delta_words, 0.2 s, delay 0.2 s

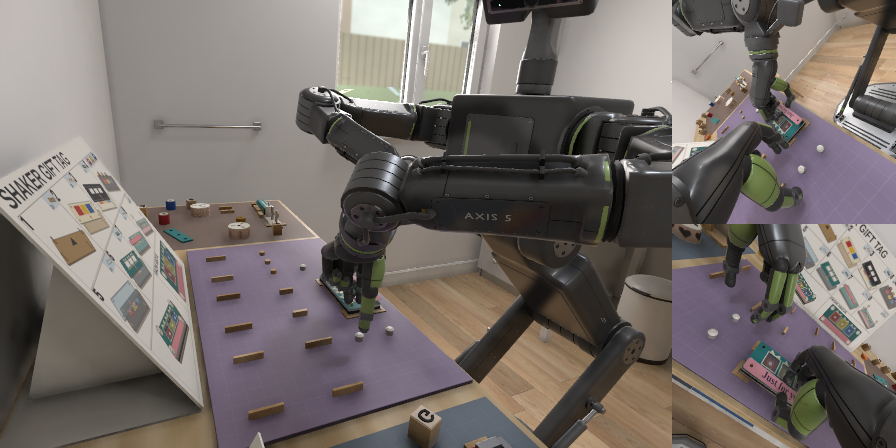R 56 326 646, 1 100 1, -90 2 -43, 6, tips 18 31 107, 18 60 107, 6 45 66, -10 41 59, -22 41 54. L 47 285 496, -1 100 0, 14 0 -99, 58, tips 15 -10 124, 24 -83 125, 6 -83 125, -10 -40 66, -21 -39 60. Base. Camera 345, 1 31 95, 100 -5 0

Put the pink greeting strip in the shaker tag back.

R right 1 down 2 close 6t500502498i501497499m500500500r499500501l501500500 L right 0 open 1t500500500i500500500r500500500l500501500 B500500500
